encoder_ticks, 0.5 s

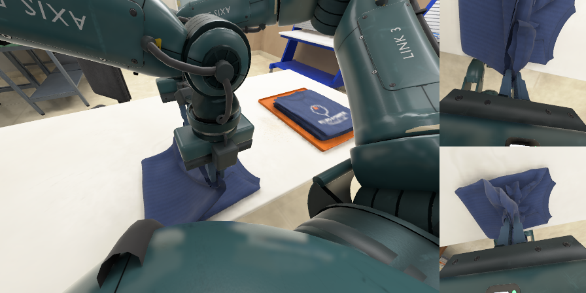R joints 124 23 -120 89 -48 84 53, 442 -102 177, -20 1 -98, -1 -100 -1, 5. L joints 131 -4 -100 106 -52 70 99, 255 -99 178, 1 0 -100, -1 -100 0, 7. Torso joints 252. Base. Camera 102 -35 430, 62 -30 -72, -43 -90 0
3464,2307,682,3058,1507,3006,2652,5,3542,2001,915,3251,1460,2841,3172,7,252,0,0,2048

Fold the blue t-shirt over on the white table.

3464,2305,682,3057,1507,3006,2653,5,3542,2003,915,3253,1459,2840,3173,5,252,0,-36,2047
